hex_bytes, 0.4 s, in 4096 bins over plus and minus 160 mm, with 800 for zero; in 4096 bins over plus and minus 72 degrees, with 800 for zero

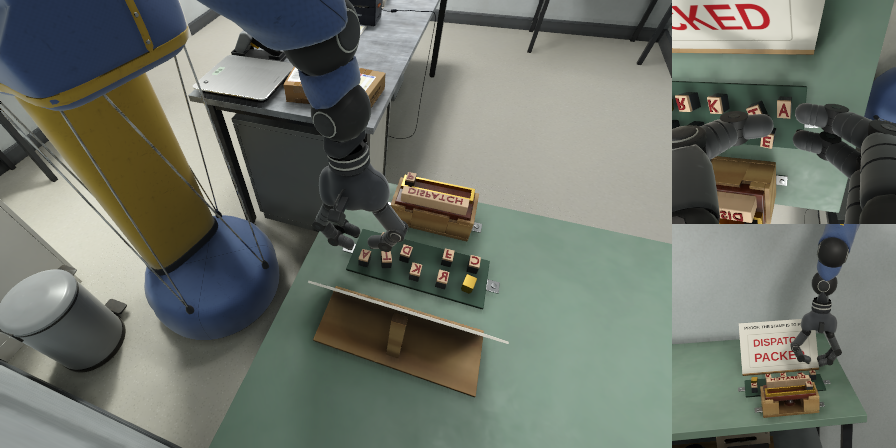R 22 527 398, 11 99 -6, -91 12 39, 20, tips 0 -22 159, 15 20 160, -15 21 160. Base. Camera 589, -4 76 64, 100 5 0

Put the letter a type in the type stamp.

81181A8297D17F17CEDDE800800800800800800800800800800800800
